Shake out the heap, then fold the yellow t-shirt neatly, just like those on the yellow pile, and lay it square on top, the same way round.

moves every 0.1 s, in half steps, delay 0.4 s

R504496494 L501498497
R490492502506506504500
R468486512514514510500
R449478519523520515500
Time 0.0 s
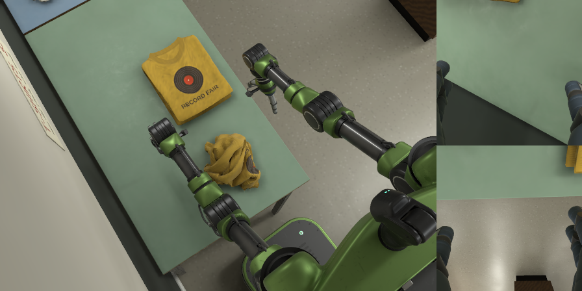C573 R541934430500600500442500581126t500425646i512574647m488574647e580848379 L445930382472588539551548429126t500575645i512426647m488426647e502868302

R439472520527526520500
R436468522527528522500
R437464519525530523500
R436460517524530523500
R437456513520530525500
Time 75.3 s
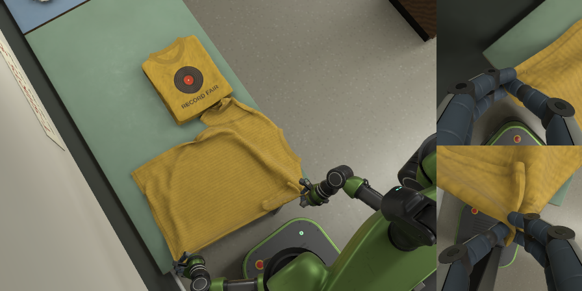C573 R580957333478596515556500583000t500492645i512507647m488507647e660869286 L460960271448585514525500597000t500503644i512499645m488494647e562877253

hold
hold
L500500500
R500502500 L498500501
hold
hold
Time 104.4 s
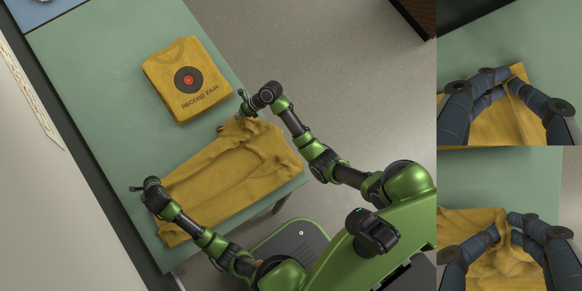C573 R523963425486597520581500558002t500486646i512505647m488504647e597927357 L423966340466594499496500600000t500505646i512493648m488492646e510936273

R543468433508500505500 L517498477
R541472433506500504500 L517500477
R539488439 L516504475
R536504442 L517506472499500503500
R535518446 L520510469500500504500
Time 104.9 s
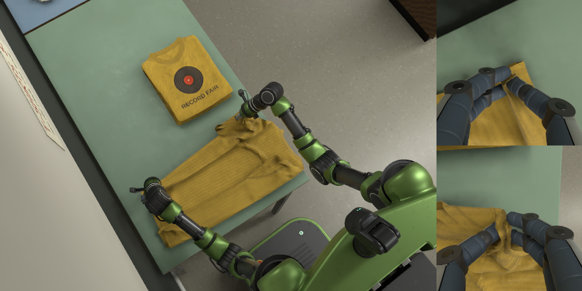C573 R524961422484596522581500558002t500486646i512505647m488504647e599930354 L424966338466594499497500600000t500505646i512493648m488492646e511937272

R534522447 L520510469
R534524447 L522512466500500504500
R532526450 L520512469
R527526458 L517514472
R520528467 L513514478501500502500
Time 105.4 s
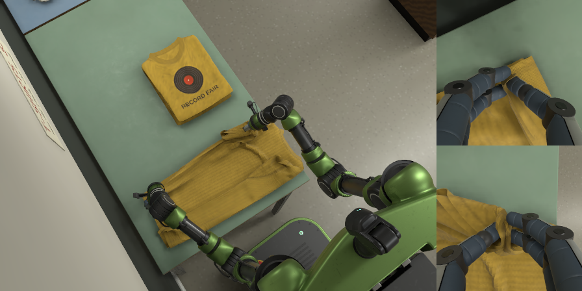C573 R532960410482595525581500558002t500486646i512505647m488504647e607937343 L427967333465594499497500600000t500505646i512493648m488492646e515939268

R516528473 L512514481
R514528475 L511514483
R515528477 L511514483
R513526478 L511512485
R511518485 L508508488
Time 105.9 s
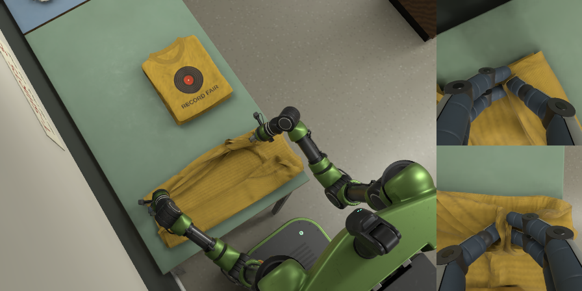C573 R538965401482595525581500558002t500486646i512505647m488504647e613940334 L431970328463593499497500600000t500505646i512493648m488492646e521941263

hold
L503502497
hold
hold
hold
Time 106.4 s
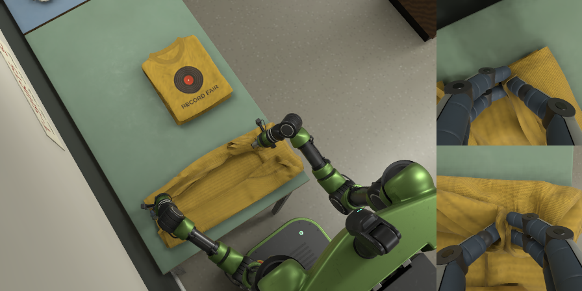C573 R540970396483595525581500558002t500486646i512505647m488504647e617942329 L433973325462593499497500600000t500505646i512493648m488492646e524942261

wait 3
R499500498t500525487i500482490 Lt500477486i500520489m500516492
Rt500517492i500491494m500491494 L502500499t500487491i500512493m500509495
Rt500500498i500508499m500508499 Lt500505497i500496497m500495499
R502500499t500488500i500518500m500520500 Lt500518500i500484499m500486501
Rt500485500i500520500m500521500 Lt500520501i500482500m500483502
Rt500486501i500516500m500517500 Lt500517502i500484501
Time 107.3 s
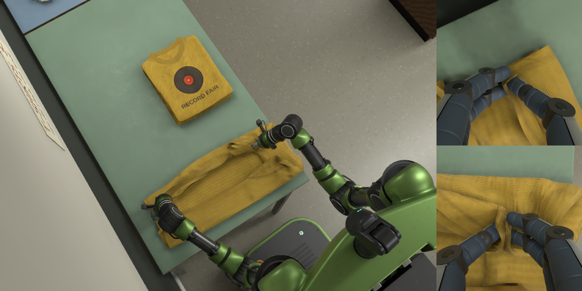C573 R540971396483595525581500558002t500486646i512505647m488504647e618942329 L433973324462593499497500600000t500505646i512493648m488492646e524942261

Rt500494500i500508500m500508500 Lt500507501i500493501m500494501
Rt500499500i500502500m500502500 Li500498500
Lt500499500
Rt500502500i500499500m500499500
Rt500506498i500496499m500496499
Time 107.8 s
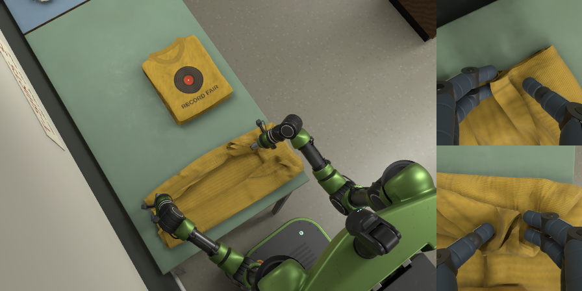C573 R540971396483595525581500558036t500473645i512525646m488526646e618942329 L433974324462593499497500600032t500525645i512476646m488476647e525942261

Rt500508498i500494499m500494499
Rt500506499i500495499m500495499
Rt500496502i500503501m500503501
Rt500494502m500504501
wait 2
R503488497 L504488499
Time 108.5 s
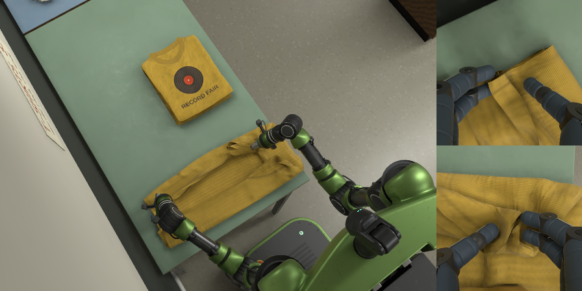C573 R540971396483595525581500558025t500479644i512521645m488521645e618942329 L433974324462593499497500600033t500525646i512476646m488475647e525942261

R505476496 L506478498
R504468494 L507470497
R504464494 L507468497
R504464494 L507466497
R504464494 L508468499
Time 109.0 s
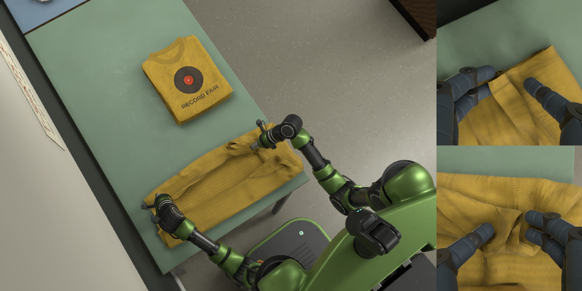C573 R540971396483595525581500558035t500473646i512526647m488525646e618942329 L433973324462593499497500600033t500525646i512476646m488475647e525942261

R506464493 L508468499
R506466493 L508470499
R505474496 L506476498
hold
hold
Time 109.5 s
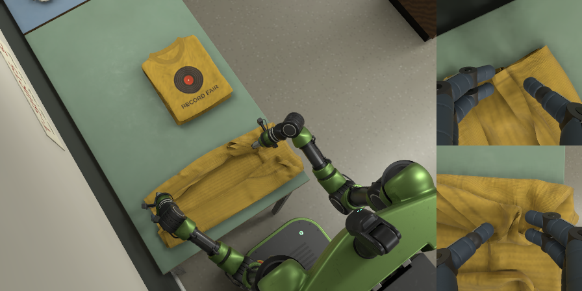C573 R541964395482595525581500558035t500473646i512526647m488525646e617942330 L434967324462593499497500600033t500525646i512476646m488475647e524942261

hold
hold
R498496488506500504500t500491500i500508500m500509500 L516494503501514504500t500508500i500492500m500492499
R492494479509500507500t500483500i500516500m500517500 L530490506503526509500t500517500i500484500m500484499
R491494471514500510500t500476500i500524500m500524500 L541488508505536513500t500524500i500476500m500477500
R491492469514500510500t500480500i500521500m500521500 L547486510505538513500t500522500i500477500m500478500
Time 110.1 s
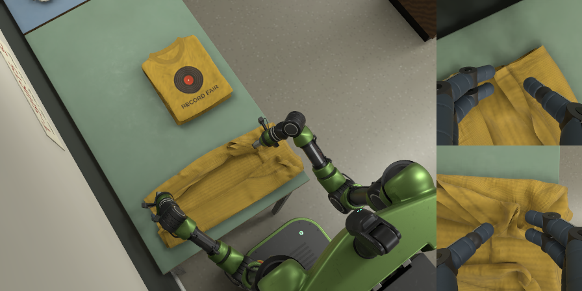C573 R541960395483595525581500558035t500473646i512526647m488525646e616941330 L435963324462593499497500600033t500525646i512476646m488475647e524942261

R490492467514498510500 L547486510505540513500i500485500m500485500
R488492468515500511500 L547486510505540513500
R488494468515500511500 L545488511505540513500
R489492470515500511500 L545486511505540513500
R491492469515500511500 L547486510505540513500
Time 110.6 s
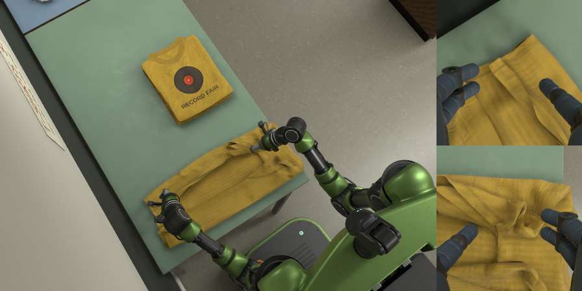C573 R540959391479593531581500558078t500451646i512547647m488547647e619942326 L440962325458590507513498599076t500547646i512454647m488455647e528942258

R491492469515500511500 L547486510506542515500
R490492467514500510500 L545486511507542512500
R490492467514500510500 L544486509507540512500
R488492468513498512500 L544488509505540513500
R489494470512498510500 L542488510505538513500
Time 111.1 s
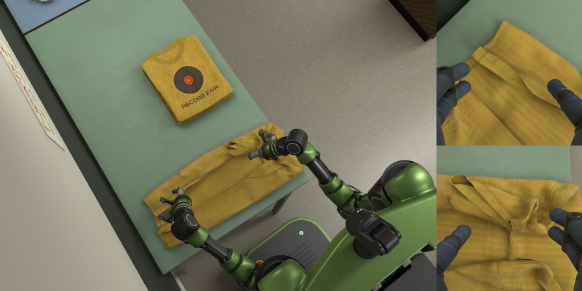C573 R537957385472587540581499558089t500446646i512553647m488553647e625943319 L449959328454586523540498592089t500553646i512448647m488448647e534943254

R494494479509500507500 L531490508503528509500
R497496486506500504500 L518494504
hold
hold
hold
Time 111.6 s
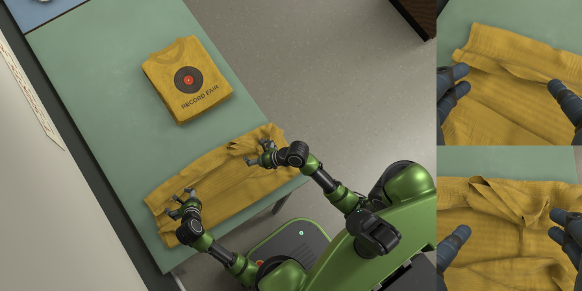C573 R534956379466581548581500558089t500446646i512553647m488553647e631943314 L458956331454580539564500576089t500554646i512448647m488448647e539943251

hold
R502498499 L502496499
R502490499e500492500 L502490499e500492500
R502480499e500480500 L502480499e500480500
R502468499e500468500 L501468497e500468500
R502456499e500456500 L501456497e500456500
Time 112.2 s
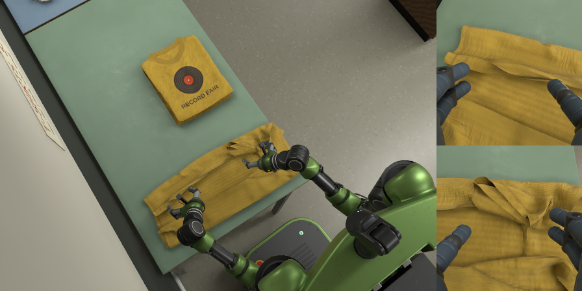C573 R534956378464579550581500558089t500446646i512553647m488553647e633943313 L460956332456579543570500572089t500554646i512448647m488448647e539943251

R502446499e498448501 L501444497e498448501
R502434499e497444503 L502434499e497444503
R502432499e497444503 L502430499e495444504
R502434499e497444503 L502434499e497444503
R501440497e498444501 L502440499e498444501
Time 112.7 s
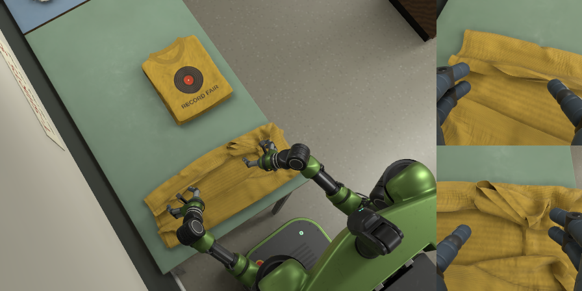C573 R534951378464579550581500558089t500446646i512553647m488553647e633939313 L460952332456579543569500572089t500554646i512448647m488448647e539939251

R501442497e500444500 L502442499e500444500
R501442497e500444500 L502442499e500444500
R502444499e500444500 L502444499e500444500
R502442499e500444500 L502442499e500444500
R502444499e500444500 L501444497e500444500
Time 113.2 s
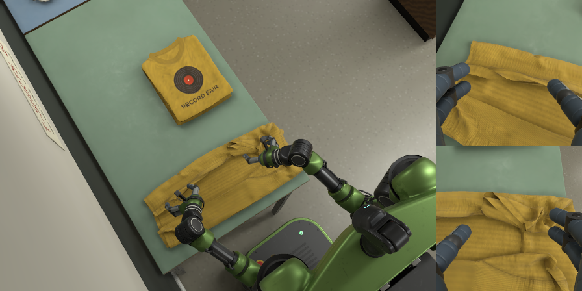C573 R534938378464579550581500558089t500446646i512553647m488553647e632928313 L460939332456579543569500572089t500554646i512448647m488448647e539928251

R502442499e500444500 L501442497e500444500
R502444499e500444500 L501444497e500444500
R502444499e500444500 L502444499e500444500
R501442497e500444500 L502442499e500444500
R501444497e500444500 L502444499e500444500
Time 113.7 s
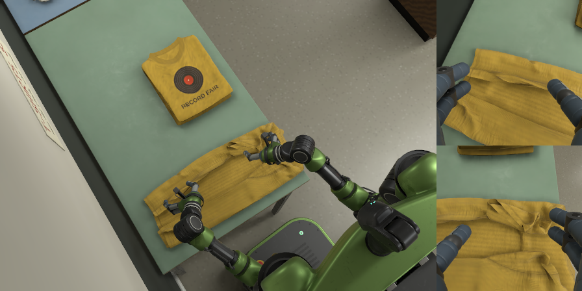C573 R534927378464579550581500558089t500446646i512553647m488553647e632917313 L460927332456579543569500572089t500554646i512448647m488448647e539917251

R501444497e500444500 L502444499e500444500
R502442499e500444500 L502442499e498444501
R502444499e500444500 L502442499e500444500
R502442499e500444500 L502442499e500444500
R502444499e500444500 L501444497e500444500
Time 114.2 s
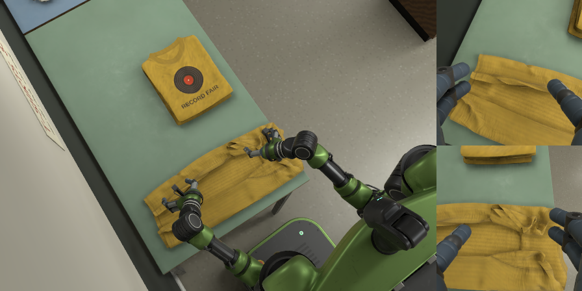C573 R534916378464579550581500558089t500446646i512553647m488553647e632905313 L460916332456579543569500572089t500554646i512448647m488448647e539905251

R502442499e500444500 L501444497e500444500
R502442499e500444500 L501442497e500444500
R502446499e500444500 L502446499e500444500
R501454497e503444497 L502452499e504444499
R501466497e505452496 L502464499e503452497
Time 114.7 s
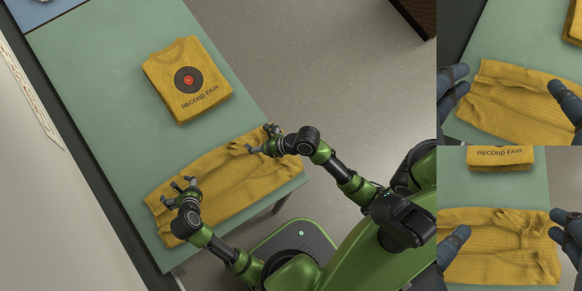C573 R534904378464579550581500558089t500446646i512553647m488553647e632894313 L460905332456579543569500572089t500554646i512448647m488448647e539894251

R501478497 L504476499
hold
R504494499
hold
hold
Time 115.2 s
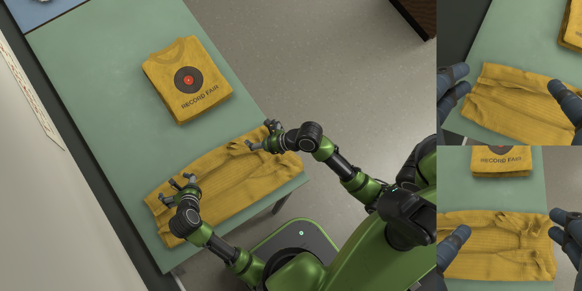C573 R534895378464579550581500558089t500446646i512553647m488553647e632883313 L460895332456579543569500572089t500554646i512448647m488448647e539883251

hold
R503524503494512500500t500503500i500496500m500496500 L501498497
R505550509487524499500t500511500i500488500m500488500
R505572513480534499500t500511500m500488500
R506580515478538498500t500511500i500488500m500488500
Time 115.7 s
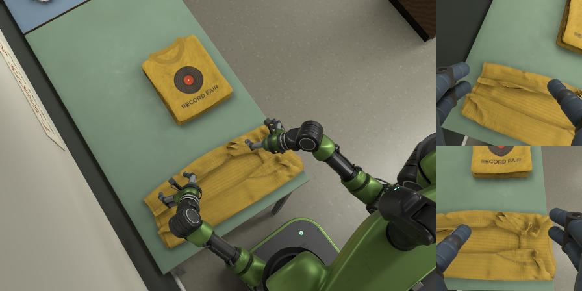C573 R534893378464579550581500558089t500446646i512553647m488553647e633881312 L460893332456579543569500572089t500554646i512448647m488448647e539881251

R506582517478538498500t500511500i500488500m500488500
R508582516478538498500t500512500i500488500m500488500
R508582516478538498500t500512500i500488500m500488500
R508582516478540498500t500504499i500497499m500497499
R506582517478540498500t500511497i500491498m500491498
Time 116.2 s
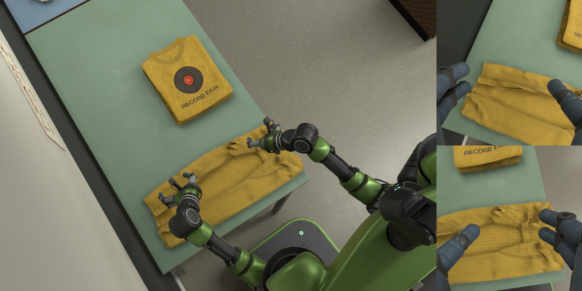C573 R535905380474585547590504542064t500458646i512540647m488540647e633881313 L460893332456579543569500572089t500554646i512448647m488448647e539881251

R506582517478540498500t500503499i500498499m500498499
R506582517478538498500t500511498i500492499m500492499 L502498499
R508582516478538498500t500499501i500500501m500500501
R508582516478538498500t500504499i500496500m500497500
R508582516478538498500t500495501i500502501m500502501
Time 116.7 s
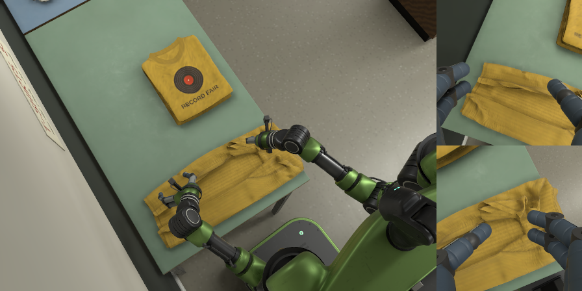C573 R536922384488592538599507515037t500473644i512527646m488527646e630881314 L460893332456579543569500572089t500554646i512448647m488448647e539881251

R506582517478540498500m500502501
R508582516478540498500
R508582516478538498500
R508582516480536499500t500500501i500501500
R507574512487526499500
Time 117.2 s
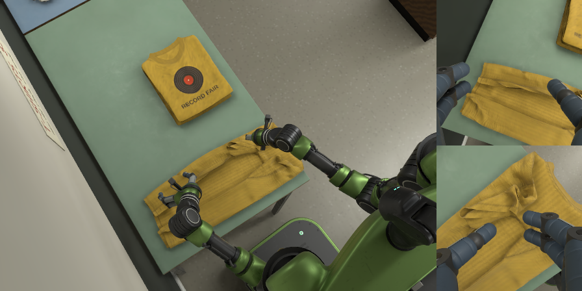C573 R537939387498597524599505487031t500476644i512524646m488524646e625881318 L460893332456579543569500572089t500554646i512448647m488448647e539881251

R505566507
R503560501
R502554499
R501538497
hold
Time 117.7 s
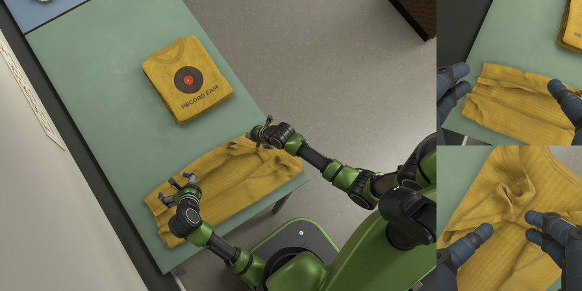C573 R539956390504599510593500464036t500473646i512526646m488526647e618880324 L460893332456579543569500572089t500554646i512448647m488448647e539881251

hold
hold
R502500499
hold
hold
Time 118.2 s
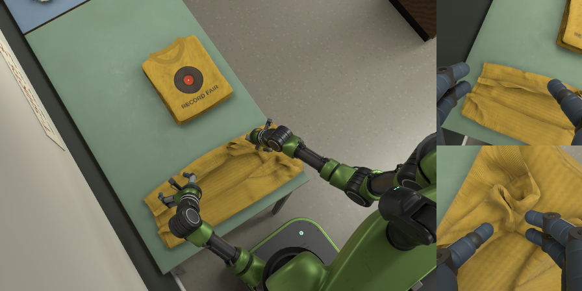C573 R539965390504599510593500462036t500473646i512526646m488526647e616880326 L460893332456579543569500572089t500554646i512448647m488448647e539881251

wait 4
R501506497
R500516494
R500522494
R499524492
R499524492
R499524492
hold
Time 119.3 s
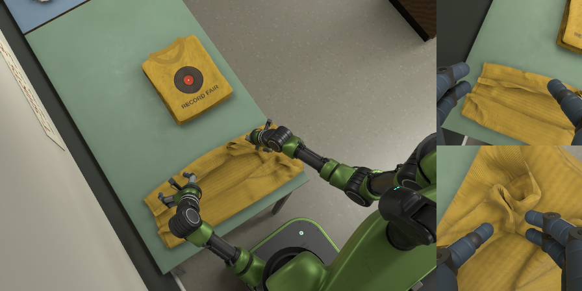C573 R539966390504599510593500462036t500473646i512526646m488526647e615879326 L460893332456579543569500572089t500554646i512448647m488448647e539881251

R501508497
hold
hold
hold
hold
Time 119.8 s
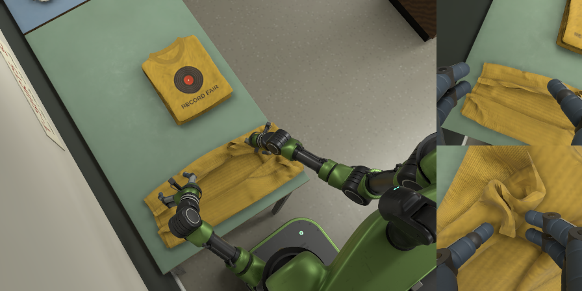C573 R538971389504599510593500462036t500473646i512526646m488526647e614879327 L460893332456579543569500572089t500554646i512448647m488448647e539881251

Rt500506500i500495500m500495500
hold
Rt500506500m500495500
Rt500506500i500495500m500495500
Rt500506500i500495500m500495500
Rt500506500i500495500m500495500
Rt500506500i500495500m500495500
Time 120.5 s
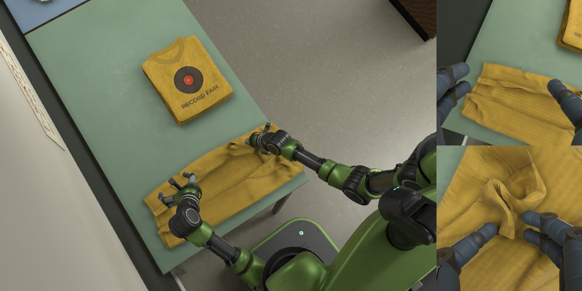C573 R538971389504599510593500462027t500478646i512522646m488522647e614879327 L460893332456579543569500572089t500554646i512448647m488448647e539881251

Rt500506500i500495500m500495500
Rt500506500i500495500m500495500
Rt500506500i500495500m500495500
Rt500506500i500495500m500495500
Rt500506500i500495500m500494500
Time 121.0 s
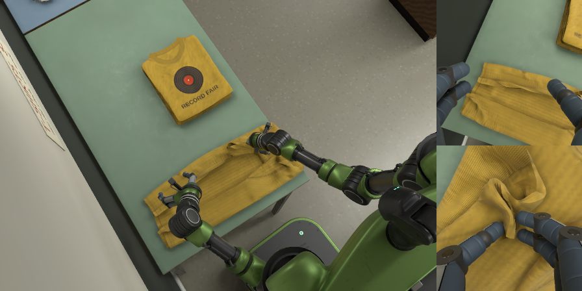C573 R538971389504599510593500462012t500486646i512516647m488515647e614879327 L460893332456579543569500572089t500554646i512448647m488448647e539881251

Rt500506500i500495500m500494500
Ri500494500m500494500
Rt500503499i500494500m500492499
Ri500492499m500491498
Rt500505498i500496498m500495498
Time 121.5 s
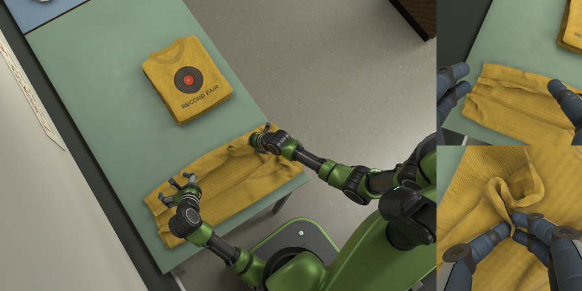C573 R538971389504599510593500462000t500494647i512509647m488509648e614879327 L460893332456579543569500572089t500554646i512448647m488448647e539881251

Rt500514493i500491495m500490495
Rt500523488i500485492m500483491
Rt500528483i500479489m500478488
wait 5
R497484503500498500500
R495468508502496499500
R492454514502494499500
R493450515504492499500
